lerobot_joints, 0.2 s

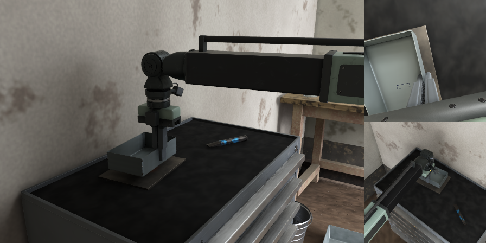R joints 40 289 0 -90 89, 668 -522 1029, 0 0 -100, -78 63 0, 3. Torso joints 785. Camera 793 383 1408, -20 -94 -29, -98 21 -1
{"j1.pos": 40.2, "j2.pos": 288.9, "j3.pos": 0.0, "j4.pos": -90.0, "j5.pos": 89.0, "grip.pos": 3, "t1.pos": 785.2}

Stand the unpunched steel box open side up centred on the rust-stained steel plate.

{"j1.pos": 40.2, "j2.pos": 288.4, "j3.pos": 0.0, "j4.pos": -89.9, "j5.pos": 89.0, "grip.pos": 0, "t1.pos": 773.8}
